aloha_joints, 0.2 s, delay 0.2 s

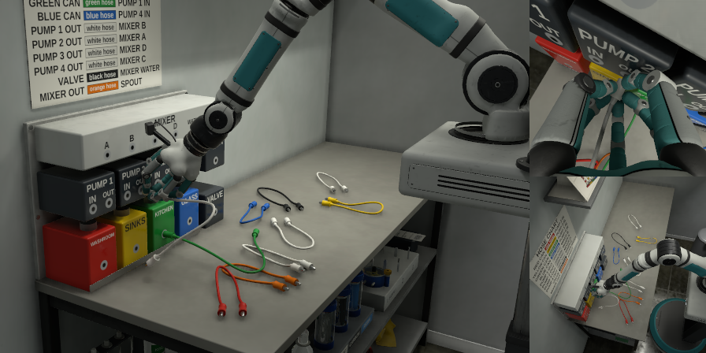R joints -12 48 100 -6 -10 134, 748 158 194, 65 16 -75, -28 -86 -42, 15, tips 0 -14 145, 20 -6 146, 8 12 144, -10 14 146, -17 -5 145. Torso joints 878. Base. Camera -115 1213 641, 46 -84 -29, -87 -49 3
[-0.218, 0.833, 1.746, -0.102, -0.168, 2.344, 0.09, 0.000, -0.014, 0.145, 0.020, -0.006, 0.146, 0.008, 0.012, 0.144, -0.010, 0.014, 0.146, -0.017, -0.005, 0.145, 0.878, 0.000, 0.000, 0.000]

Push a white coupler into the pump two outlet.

[-0.250, 0.864, 1.830, 0.176, -0.501, 2.109, 0.00, 0.000, -0.013, 0.144, 0.014, -0.004, 0.143, 0.007, 0.010, 0.143, -0.007, 0.010, 0.143, -0.012, -0.004, 0.143, 0.878, 0.000, 0.000, 0.000]
